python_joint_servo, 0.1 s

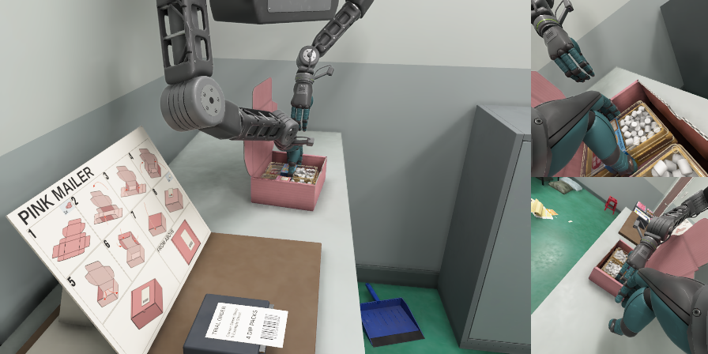R joints -47 87 -25 135 -119 33 107, 85 -279 950, 7 -13 -99, -42 89 -15, 31, tips 15 24 124, 21 70 125, 3 69 125, -13 71 122. L joints -22 19 -77 97 -42 -32 33, 5 -125 851, 6 -13 -99, -42 90 -14, 83, tips 15 3 124, 21 -95 126, 4 -95 126, -12 -96 122. Torso joints 577. Base. Camera -717 851 1358, 60 -69 -40, -75 -66 1
right.servo_j([-0.824, 1.519, -0.434, 2.349, -2.081, 0.583, 1.870])
right.gripper.move(0.031)
right.move_thumb(0.015, 0.024, 0.124)
right.move_index(0.021, 0.070, 0.125)
right.move_middle(0.003, 0.069, 0.125)
right.move_ring(-0.013, 0.071, 0.122)
left.servo_j([-0.388, 0.338, -1.341, 1.690, -0.725, -0.560, 0.568])
left.gripper.move(0.083)
left.move_thumb(0.015, 0.003, 0.124)
left.move_index(0.021, -0.095, 0.126)
left.move_middle(0.004, -0.095, 0.126)
left.move_ring(-0.012, -0.096, 0.122)
torso.move(0.577)
base.move(0.000, 0.000, 0.000)

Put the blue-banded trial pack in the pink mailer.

right.servo_j([-0.823, 1.516, -0.434, 2.349, -2.082, 0.584, 1.870])
right.move_thumb(0.015, 0.023, 0.124)
right.move_ring(-0.013, 0.072, 0.122)
left.servo_j([-0.393, 0.354, -1.351, 1.744, -0.706, -0.596, 0.542])
left.gripper.move(0.082)
left.move_thumb(0.015, 0.002, 0.124)
left.move_index(0.021, -0.096, 0.125)
left.move_middle(0.004, -0.095, 0.125)
left.move_ring(-0.013, -0.095, 0.122)
